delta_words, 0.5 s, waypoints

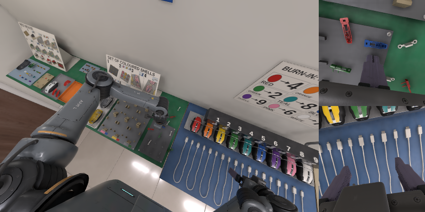R 423 646 -107, 14 94 31, 91 0 -42, 94. L 5 767 190, 0 100 0, 43 0 90, 1. Base. Head 25 66. Camera 794, 0 91 41, 100 0 0

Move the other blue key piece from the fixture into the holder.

R right 0 L right 0 tipaway 0 open 11 B500500500 E499500
